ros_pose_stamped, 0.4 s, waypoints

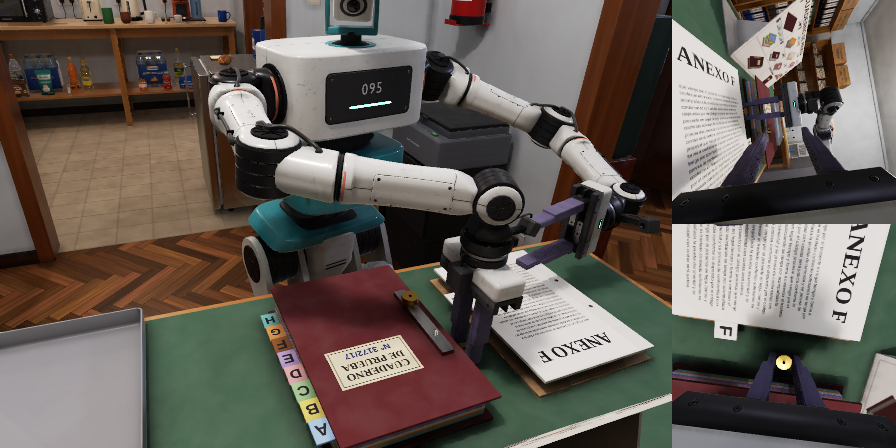R 543 -86 16, 0 0 -100, 98 -19 0, 29. L 507 75 138, -1 -100 -5, 0 -5 100, 64. Base. Camera 907 -564 536, -74 48 -48, 53 85 2
right_pose: {position: {x: 0.5429, y: -0.0856, z: 0.0163}, orientation: {x: -0.773, y: -0.635, z: 0.001, w: 0.001}}
right_gripper: {position: 0.0294}
left_pose: {position: {x: 0.5072, y: 0.0750, z: 0.1383}, orientation: {x: 0.725, y: -0.005, z: -0.003, w: 0.689}}
left_gripper: {position: 0.0645}
base: {forward: 0.0000, left: 0.0000, turn_left: 0.000}

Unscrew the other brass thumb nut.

right_pose: {position: {x: 0.5433, y: -0.0854, z: 0.0210}, orientation: {x: -0.773, y: -0.635, z: 0.000, w: 0.001}}
right_gripper: {position: 0.0415}
left_pose: {position: {x: 0.5071, y: 0.0750, z: 0.1384}, orientation: {x: 0.725, y: -0.005, z: -0.003, w: 0.689}}
base: {forward: 0.0001, left: 0.0000, turn_left: 0.000}
